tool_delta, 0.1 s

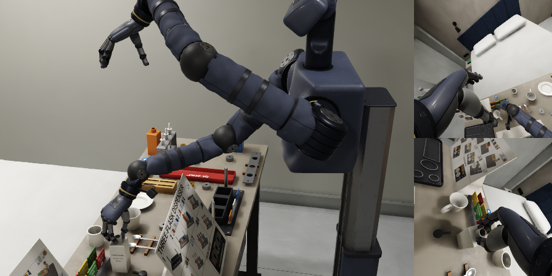R -305 1056 1418, 0 100 -1, -77 -1 -63, 15, tips 15 32 124, 24 61 125, 6 62 125, -10 40 62, -21 39 56. L -248 506 1519, 0 100 0, 100 0 -5, 96, tips 15 12 123, 21 -106 124, 4 -106 125, -13 -107 122, -28 -104 102. Base. Camera 1183, -1 45 89, 100 2 0

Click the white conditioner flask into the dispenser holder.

R500500494500500500485t503525490i498487495m500487495r500500497l501500499 L500500500 B500500500
